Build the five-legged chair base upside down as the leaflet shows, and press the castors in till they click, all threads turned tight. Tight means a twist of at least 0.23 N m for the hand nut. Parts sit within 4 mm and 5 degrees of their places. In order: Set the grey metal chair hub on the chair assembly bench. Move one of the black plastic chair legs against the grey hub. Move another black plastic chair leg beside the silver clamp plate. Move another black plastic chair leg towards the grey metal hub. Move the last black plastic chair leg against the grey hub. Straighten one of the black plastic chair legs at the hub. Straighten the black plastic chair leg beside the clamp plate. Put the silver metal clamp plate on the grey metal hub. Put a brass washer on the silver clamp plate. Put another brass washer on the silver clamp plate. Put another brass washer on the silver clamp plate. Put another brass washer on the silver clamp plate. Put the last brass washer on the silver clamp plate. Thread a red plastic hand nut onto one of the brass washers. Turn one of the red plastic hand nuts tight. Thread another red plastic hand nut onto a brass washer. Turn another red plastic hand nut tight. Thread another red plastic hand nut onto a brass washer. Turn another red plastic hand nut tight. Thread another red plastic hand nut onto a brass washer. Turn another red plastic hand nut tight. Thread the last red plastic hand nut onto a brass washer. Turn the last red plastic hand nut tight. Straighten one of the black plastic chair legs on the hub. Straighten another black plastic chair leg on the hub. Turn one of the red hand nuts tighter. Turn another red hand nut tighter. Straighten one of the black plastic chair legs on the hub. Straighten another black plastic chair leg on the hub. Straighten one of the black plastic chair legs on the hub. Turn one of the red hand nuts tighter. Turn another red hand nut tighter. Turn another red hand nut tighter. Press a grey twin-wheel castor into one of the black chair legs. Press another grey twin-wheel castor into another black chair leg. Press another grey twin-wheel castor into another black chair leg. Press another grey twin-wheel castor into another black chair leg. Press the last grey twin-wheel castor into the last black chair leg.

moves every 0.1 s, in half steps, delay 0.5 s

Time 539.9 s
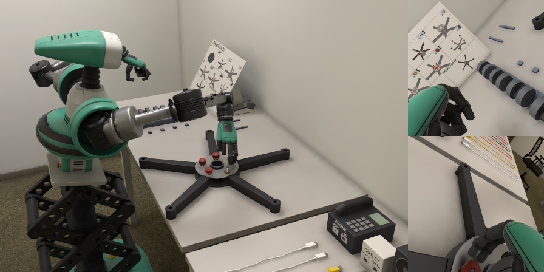C528 R522725628500600501515501401035t515522624i524572625m506573625r490540565l479539558e485649580 L418697761501600500401501489021t517478607i517428608m507456575r491460566l478461560e320672729

R500494500501390497500
R502494499501390497500e468548395
R501496497501392497500
R502498495502402499500
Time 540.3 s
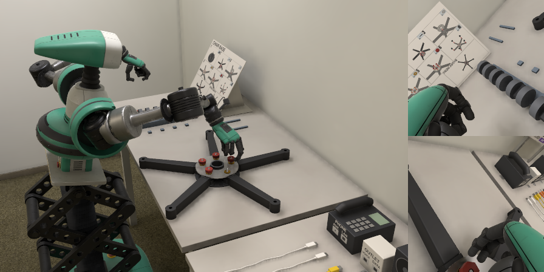C528 R522724628500600500582501443036t515522624i524572625m506573625r490540566l479539560e483643566 L418697761501600500401501489021t517478607i517428608m507456575r491460566l478461560e320672729

R501500497500412500500e478512463 Le500500500
R504500499500418500500
R504498499503422501500
R503500497503424501500
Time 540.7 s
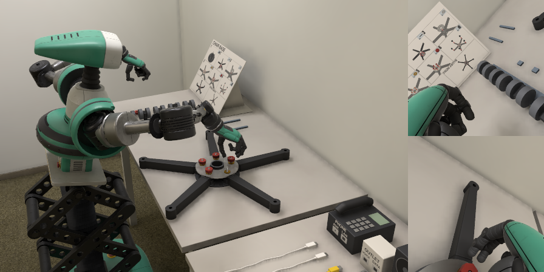C528 R522723628499600499599501511036t515522624i524572625m506573625r490540566l479539560e477650544 L418697760501600500401501489021t517478607i517428608m507456575r491460566l478461560e320672729

R503500497501422502500
R504502499501418502500
R502502499501410502500
R500504500498400501500
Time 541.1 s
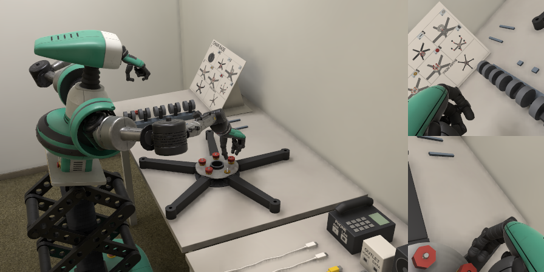C528 R521723628500600498563501578036t515522624i524572625m506573625r490540566l479539560e473654535 L418697760501600500401501489021t517478607i517428608m507456575r491460566l478461560e320672729

R500504500498392501500e542518580
R500504500500388500500
R500504500500388500500
R500506500498388501500e531508612
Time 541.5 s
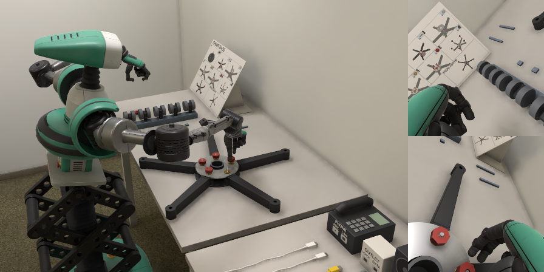C528 R522723628500600499510501599036t515522624i524572625m506573625r490540566l479539560e475659537 L418697760501600500401501489021t517478607i517428608m507456575r491460566l478461560e320672729

R500506500496388501500
R500506500496386500500
R500508500497386499500e504498592
R502508499497388499500e500490575
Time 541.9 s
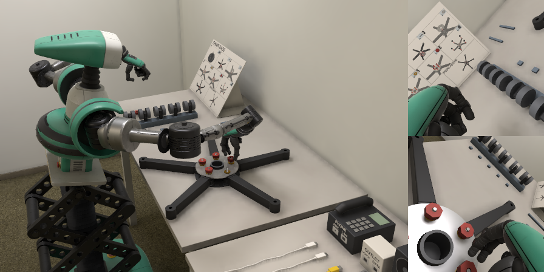C528 R522723628501600500439501579036t515522624i524572625m506573625r490540566l479539560e483664551 L418697760501600501401501489021t517478607i517428608m507456575r491460566l478461560e320672729

R501504497497402499500e497486550
R499502498496442500500
R501498497497478499500
hold
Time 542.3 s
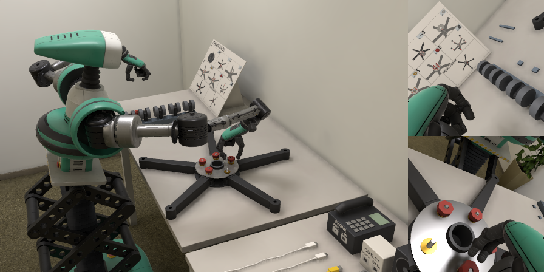C528 R522724628501600501400501509036t515522624i524572625m506573625r490540566l479539560e488666573 L418697761500600500401500489021t517478607i517428608m507456575r491460566l478461560e320672729

hold
R501500502497500499500t500503500i500496500m500497500
Rt500509500i500490500m500491500
R498502501497500499500t500502500i499499500m500499500
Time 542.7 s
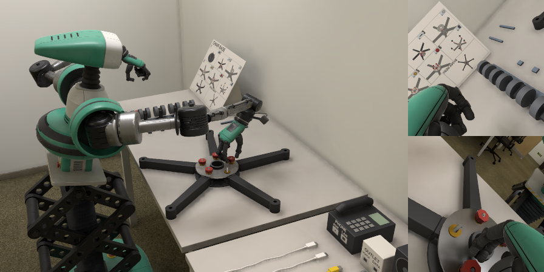C528 R522725628500600501415500447036t515522624i524572625m506573625r490540566l479539560e488664584 L418697761501600500401501489021t517478607i517428608m507456575r491460566l478461560e320672729

R500500500497506499500t501510498i499496499m500496499r500500498l500500498
R500500500500528500500t502518495i498492497m500493497r500500497
R500500500500556500500t502523492i499488496m500489496r500500497l501500497
R499500498500584500500r500500497
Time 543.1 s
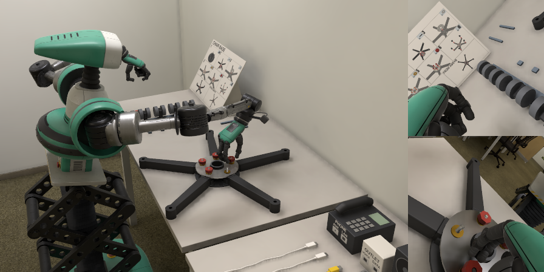C528 R522726628500600500417500445034t515523624i524571625m506572625r490540566l479539560e488664584 L418697760500600500401501489021t517478607i517428608m507456575r491460566l478461560e320672729

R499498498502602499500t503522492i498488496m500490496r500500497l501501497e505506438
R500498500503612501500i498488497r500500497
R500496500503614501500r500500497l500500498e491494399
R500496500502614499500r500501497l500500498
